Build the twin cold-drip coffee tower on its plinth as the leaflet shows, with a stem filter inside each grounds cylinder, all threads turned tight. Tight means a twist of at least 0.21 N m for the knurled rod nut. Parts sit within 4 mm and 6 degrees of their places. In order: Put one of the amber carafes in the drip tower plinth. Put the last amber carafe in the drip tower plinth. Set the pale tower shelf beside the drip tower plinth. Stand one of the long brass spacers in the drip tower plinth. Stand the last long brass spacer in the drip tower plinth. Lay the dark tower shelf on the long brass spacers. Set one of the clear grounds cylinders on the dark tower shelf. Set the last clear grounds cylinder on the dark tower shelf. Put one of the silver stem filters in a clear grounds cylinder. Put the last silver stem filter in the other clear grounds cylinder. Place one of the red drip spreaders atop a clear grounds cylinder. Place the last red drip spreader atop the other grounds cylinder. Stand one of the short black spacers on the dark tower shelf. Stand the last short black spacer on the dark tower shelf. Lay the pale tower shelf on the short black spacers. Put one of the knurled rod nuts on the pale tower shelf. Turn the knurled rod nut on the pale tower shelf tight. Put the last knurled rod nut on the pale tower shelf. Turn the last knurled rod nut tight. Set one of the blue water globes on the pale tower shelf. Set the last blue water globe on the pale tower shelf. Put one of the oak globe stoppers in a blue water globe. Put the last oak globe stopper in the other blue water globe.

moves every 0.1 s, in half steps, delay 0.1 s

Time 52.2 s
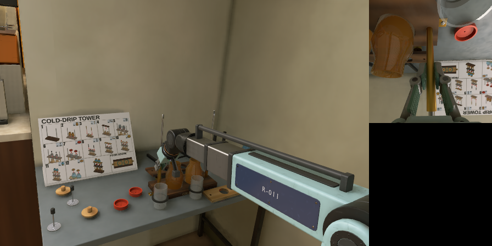C518 R489636499470581550414500448020e519586449

hold
R500500500
hold
hold
R506484489
R515464478
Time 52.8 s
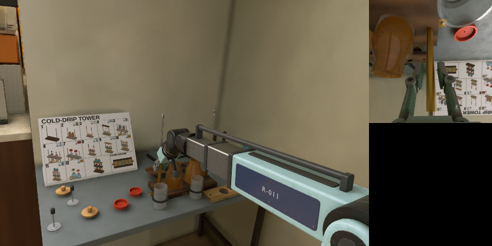C518 R489635498470581550414500448026e519586449

R531446470
R548438475498500500510
R568446508490498497500
R578460546483496493525
R568482589475496488500
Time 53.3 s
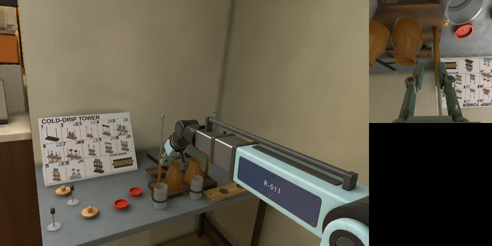C518 R499624497470583547415499448039e528575449

R546502614469494487525
R524520625466494485500
R509534629464492485507
R500548625464492483500
R494560620464492483500
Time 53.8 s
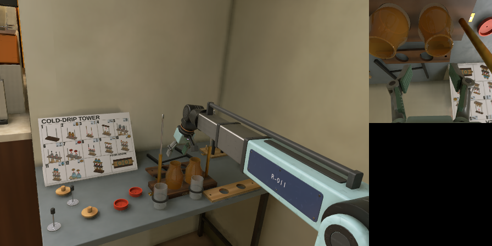C518 R505628522478594524417495444069e527573485

R493570614466490483500
R494578608466490483500
R496580596470492485500
R498578583474494486500
R499570561481494489500
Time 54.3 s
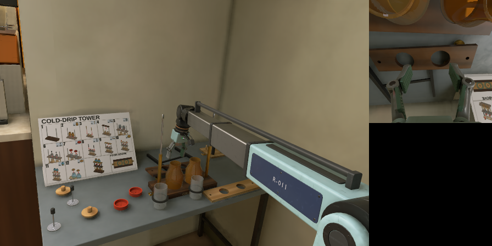C518 R504642542487599502420491441069e520582515

R500558542487496492500
R500538524
R500518512
hold
hold
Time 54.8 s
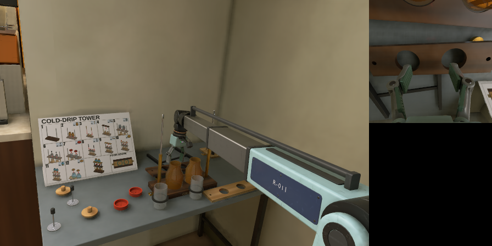C518 R504652549492599494421490440069e517592529

R498522498
R497544495
R495556495
R495552495
R496532497
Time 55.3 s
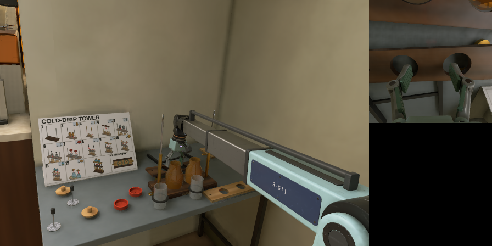C518 R503659549492600494421490440069e516599529

hold
R500506500
R500502500498500500467
hold
hold
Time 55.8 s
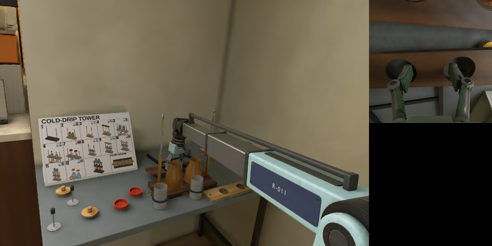C518 R503661549492599494421490440060e516601529

hold
hold
hold
R500478500
R500454498
R500422498
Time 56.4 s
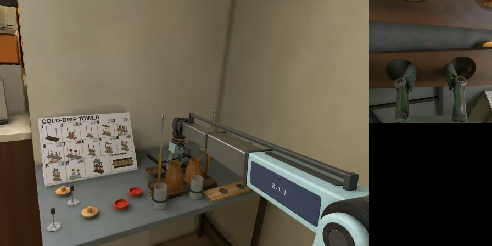C518 R503660549492599494421490440052e516600529

R501400494
R501382492
R502370486
R503362482
R503360480
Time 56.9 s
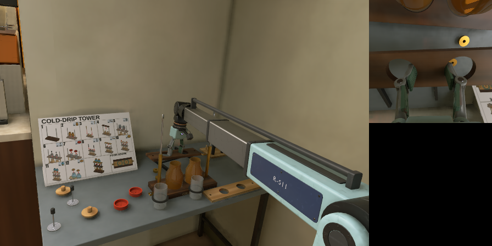C518 R503637547492599494421490440052e516582528

R503360478502502498500
R503360476503504496500
R506360473503506494500
R508360473503508494500
R510362471505508495500
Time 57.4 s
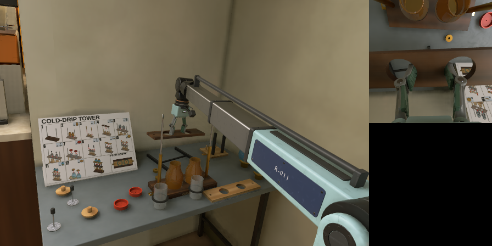C518 R504608542494600496419492442052e517556522

R513362468505508495500
R516364462503508494500
R519368454503508494500
R525376443503508494500
R532390430503506494500
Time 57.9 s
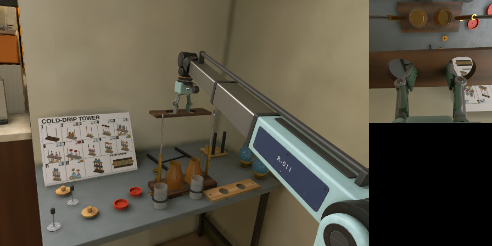C518 R508577533498600499415498447052e518526511

R538424417
R541464413
R533504426500502498500
R524524445
R513526469
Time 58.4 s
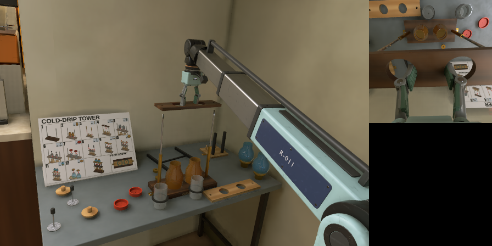C518 R515569518500600500414500449052e523518497

hold
hold
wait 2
R500502498
R500506498
R500510498
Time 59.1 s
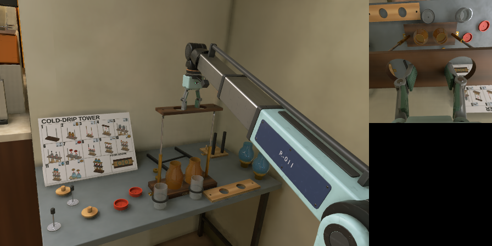C518 R516572516500600500414500449052e525522493

R500512500
R500514500
R500514500
R500512500
hold
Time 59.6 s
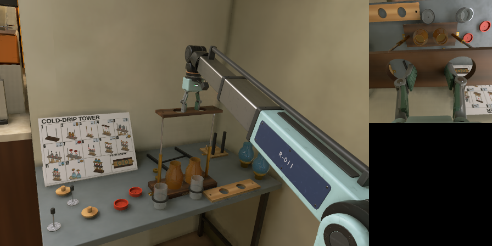C518 R516575516500600500414500449052e525524493

hold
hold
hold
R500512500
R500530500
R500556500
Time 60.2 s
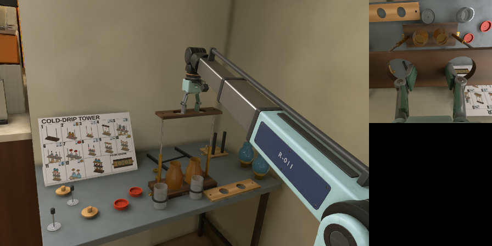C518 R516576516500600500414500449052e525525493

R500576500
R500598500
R500614500
R500622500
R500622500
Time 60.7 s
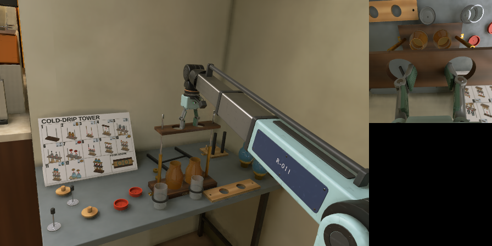C518 R516595516500600500414500449052e525539493

R500608498
R500590498
R500566498
R500548500
R500528500
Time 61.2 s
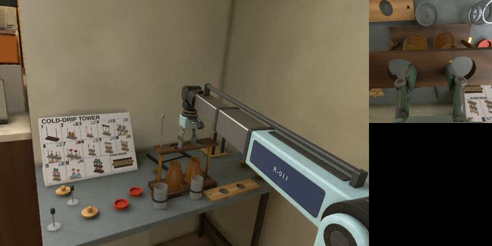C518 R516615516500600500414500449052e525558492

hold
hold
hold
R500500500500500500511
hold
hold
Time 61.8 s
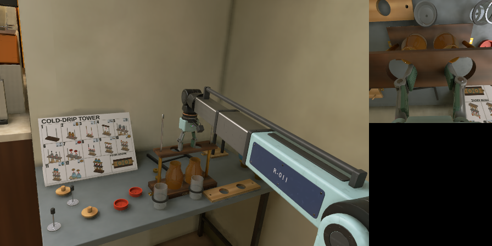C518 R516618516500600500414500449052e525561492

hold
hold
hold
R500480500
R496460501
R474446510
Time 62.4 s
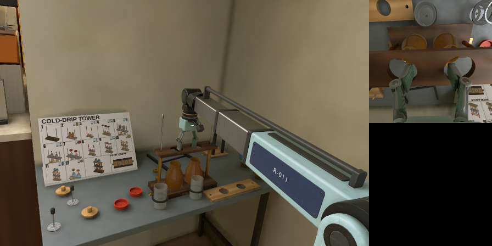C518 R516615516500600500414500449063e525559492

R450448523498500500496
R427476546493504495500
R418510563485510492494
R418550565476516486500
R421580555470520485496
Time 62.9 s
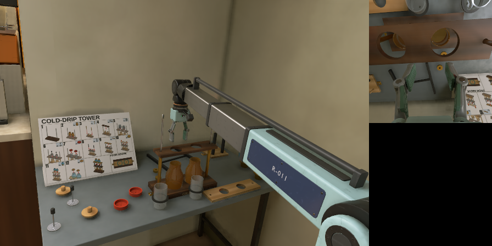C518 R502612524504600493412500453055e510557506

R430602536466522485500
R437612519466522485500
R445620502464522487500
R453624493464522487500
R463618491467522489500
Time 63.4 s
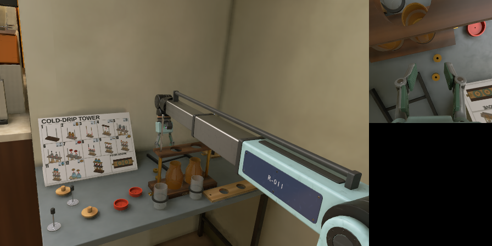C518 R490632529511595470406500466051e496575522

R473608490473518492500
R483590491479514495500
R493572493484510496500
R496544497
R500522500496502499500
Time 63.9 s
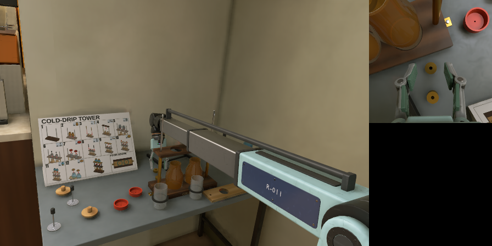C518 R485653527511587452403500477051e490600532

R500506500
hold
hold
hold
R500520500
R500540500
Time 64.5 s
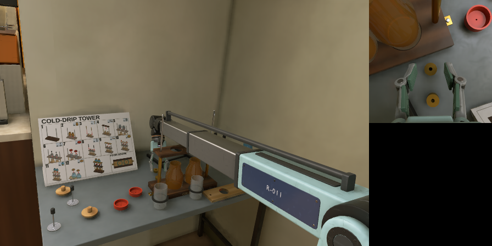C518 R485654527511587451403500477051e490601532

R500550500
R500546500
R500530500
hold
hold
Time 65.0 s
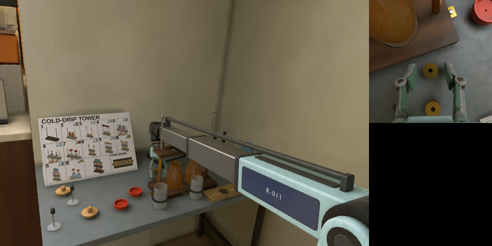C518 R485663527511587451403500477051e490609533

R500502500500500500465
hold
hold
hold
hold
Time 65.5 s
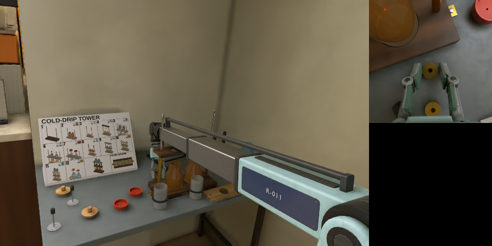C518 R485663527511587451403500477027e490609533

hold
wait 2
R500478500
R500454502502500500500
R503426508510496501500
R504408517519492505500
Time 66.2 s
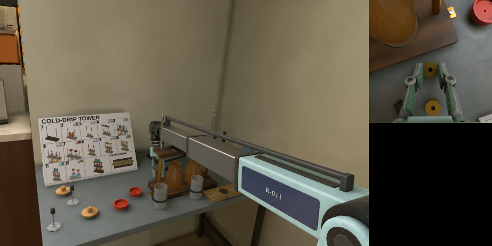C518 R485660527511587451403500477027e490607533

R504390525529488508500
R502378529535486511500
R498368528539484512500
R493366523541482512500
R487364516540480514500
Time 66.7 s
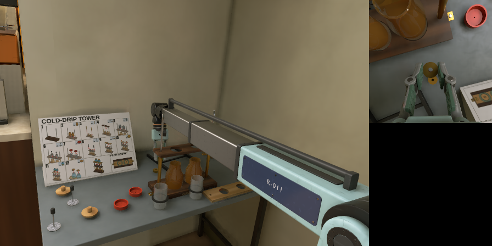C518 R486638532509595470405499470027e492582526

R483364508538480516500
R476364498536480515500
R471368488534480515500
R462374470532478515500
R456384453528478514500
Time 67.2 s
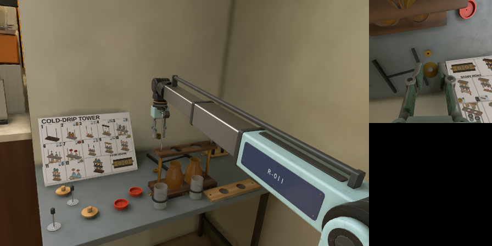C518 R481607533500600500411500455027e493549509

R448404428522478513500
R445430409517478511500
R445466391511476508500
R451498382505476505500
R459532379500476500500
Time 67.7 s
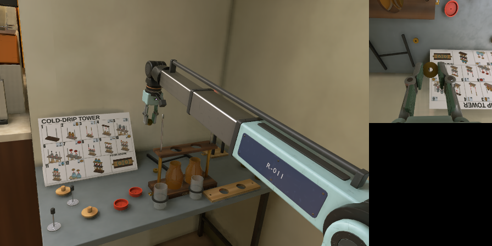C518 R472591518491599513418500442027e490538490

R469558382494478497500
R480578388489478492500
R489588395486478488500
R496598402481478481500
R501606411479478477500
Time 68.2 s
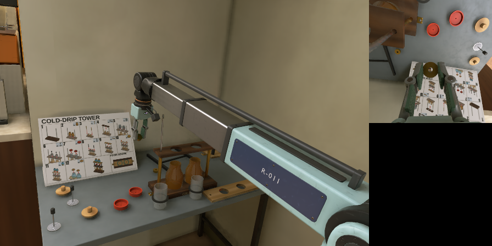C518 R465602494492599508429500429027e485549470

R506612418477478474500
R511616425476478470500
R516618432474480468500
R519622440475480466500
R520624448475482464500
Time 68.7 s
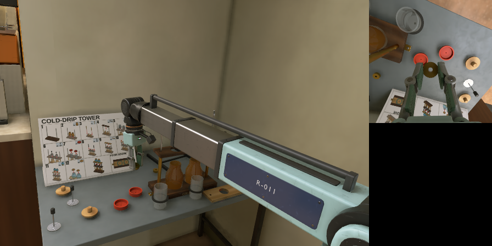C518 R467626477511599492441500419027e477569462

R521626455477482464500
R519620464481484467500
R518610474484486471500
R513592484487488476500
R506572489490492482500
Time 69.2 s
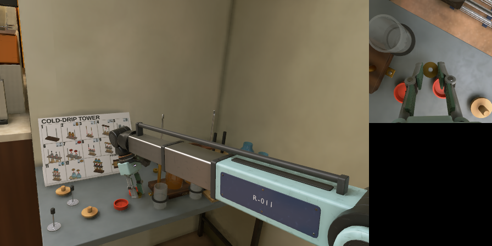C518 R471653468538590479453500412027e466600461

R503544496494496489500
hold
hold
hold
R500500500
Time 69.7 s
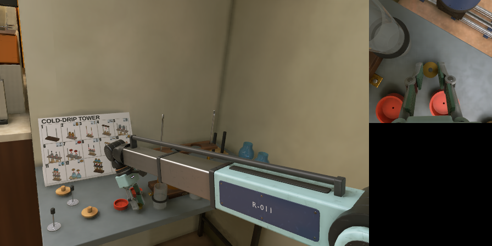C518 R472661467544587477455500411027e463606462

hold
R500502500
R500506502
R500510502
R500512502
R500510500
R500506500
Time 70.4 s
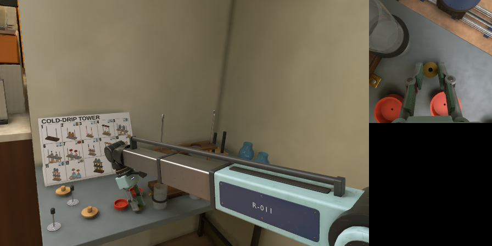C518 R472663467544587477455500411027e463607462

hold
hold
R500502500500500500514
hold
hold
hold
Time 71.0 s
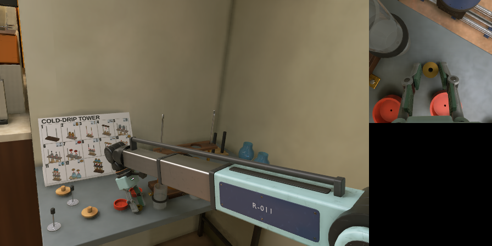C518 R472663467544587477455500411041e463608462

hold
hold
R500480500
R500460500502500502500
R500436500505504507500
R502422498508508513510
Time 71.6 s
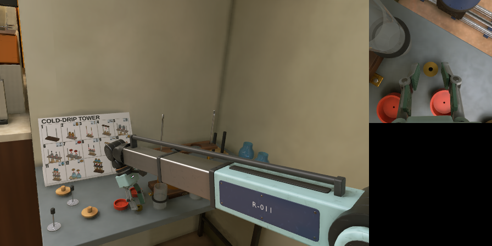C518 R472659467544587478455500411041e463606462

R507406495513512522500
R513396494516516529520
R527394496518518531500
R542400500519518533509
R561416513522518531500
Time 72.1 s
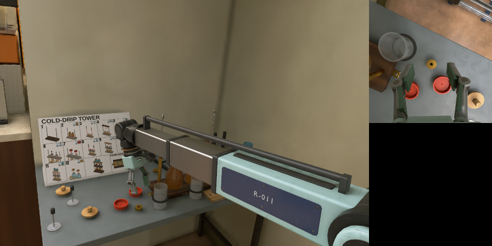C518 R475637466524596484445500416070e478581457

R575434525522518531506
R580466536520516527500
R573496541519514523500
R554522534515510518500
R535534525512508514500
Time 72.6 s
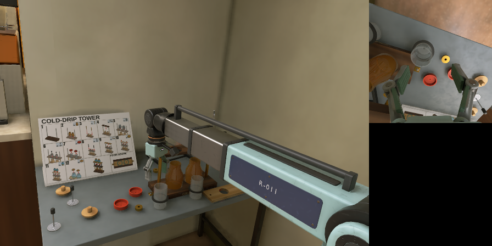C518 R490631473503600497436500423076e503573454

R518528513
hold
hold
R500502500
hold
hold
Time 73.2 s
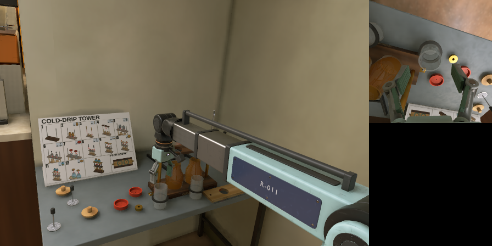C518 R492634475500600500435500424076e506576454

R500520500
R500538500
R500552500
R500554500
R500548500
R500542500
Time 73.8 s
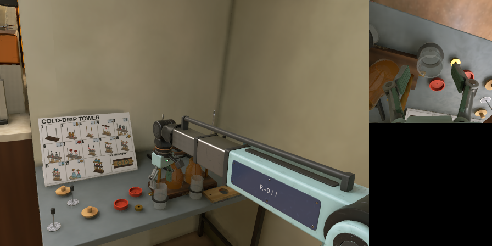C518 R492641475500600500435500424076e506582454

R500526500
hold
hold
R500502500500500500464
hold
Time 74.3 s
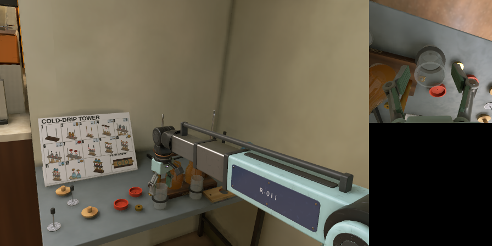C518 R492647475500600500435500424076e506587454

hold
hold
hold
hold
hold
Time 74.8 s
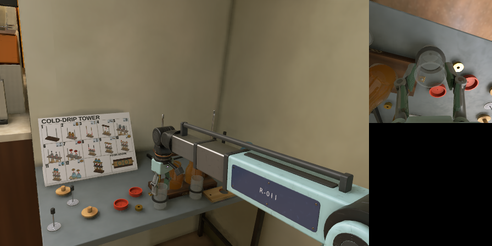C518 R492647475500600500435500424053e506587454

hold
R500480500
R502458500
R508432503
R519414507
R531398511500498500500
R540388514500494500500
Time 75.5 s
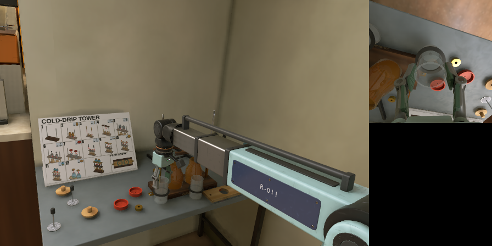C518 R494636475500600500435500424053e509575455

R546382517500490500500
R545378521500488500500
R541376526500488500500
R536378534500490500500
R526382546500492498500
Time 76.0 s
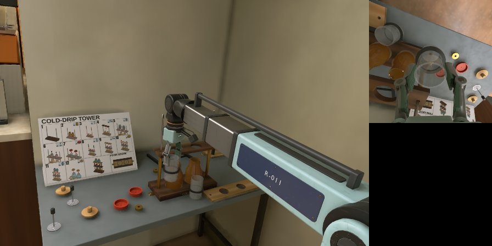C518 R502613479500600500440500420053e515558457

R520388559500494498500
R510406582
R502432599500498500500
R495468606
R491498600
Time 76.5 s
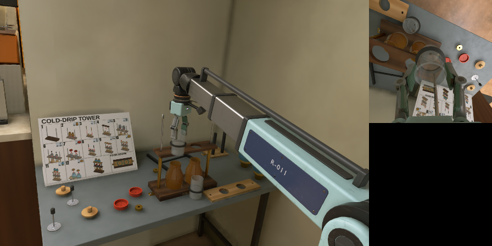C518 R506591495500600500443500418053e517538475

R493520578
R494530558
R497524534
hold
hold
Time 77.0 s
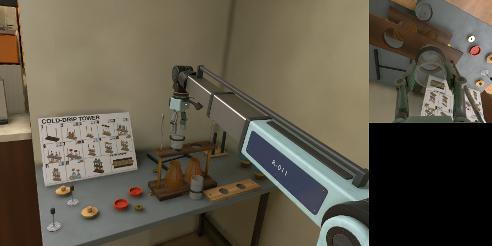C518 R505594508500600500443500418053e515541486

hold
hold
R500502500
R502506498
R502510498
R502512500
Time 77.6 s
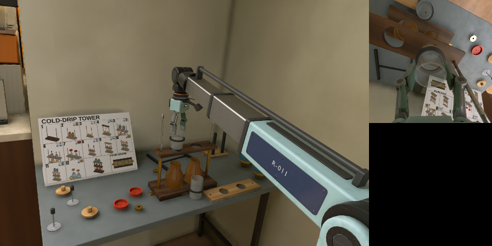C518 R505596509500600500443500418053e515542486

R500512500
R500512500
R500510500
hold
hold
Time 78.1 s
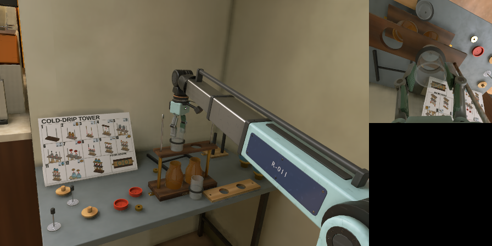C518 R505598509500600500443500418053e515545486

hold
R500500500
hold
R500502500
R500510500
R500520500
R500532500
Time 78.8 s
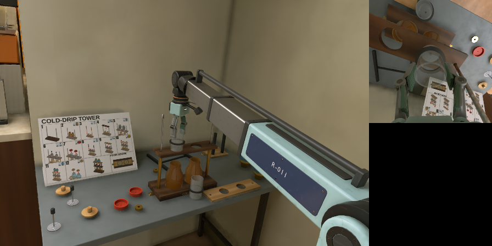C518 R505599509500600500443500418053e515545486

R500538500
R500536500
R500528500
R500518500
hold
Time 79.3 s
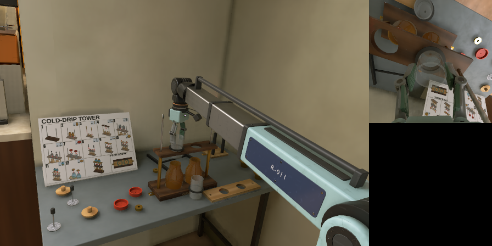C518 R505607509500600500443500418053e515552486

hold
hold
hold
R500500498500500500513
hold
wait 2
